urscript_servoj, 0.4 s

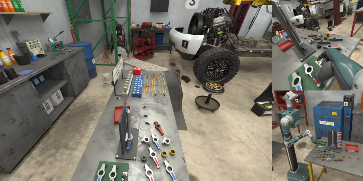R joints -12 -2 -55 106 -67 -81 134, 380 90 857, 69 32 -65, 43 -90 1, 26, tips 16 18 125, 15 75 126, 6 44 74, -10 40 66, -22 39 60. Torso joints 767. Base. Camera 139 0 1509, 84 0 -54, 0 -100 0
servoj([-0.2020, -0.0304, -0.9680, 1.8451, -1.1664, -1.4055, 2.3463])
rq_move(186)
set_thumb([0.016, 0.018, 0.125])
set_index([0.015, 0.075, 0.126])
set_middle([0.006, 0.044, 0.074])
set_ring([-0.010, 0.040, 0.066])
set_little([-0.022, 0.039, 0.060])
set_torso([0.767])
set_base([0.000, 0.000, 0.0000])

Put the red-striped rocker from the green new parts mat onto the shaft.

servoj([-0.1625, -0.0761, -1.0088, 1.7432, -1.1954, -1.4900, 2.4434])
set_thumb([0.015, 0.018, 0.125])
set_little([-0.021, 0.039, 0.060])
set_base([0.000, 0.000, 0.0002])
